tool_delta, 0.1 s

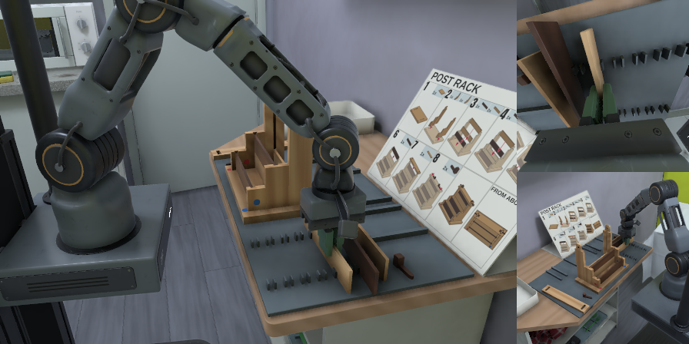R 114 411 583, 0 100 0, -97 0 -23, 5. Base. Camera 457, -1 42 91, 100 2 0

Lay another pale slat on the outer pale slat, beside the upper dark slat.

R500500486500500500495 B500500500
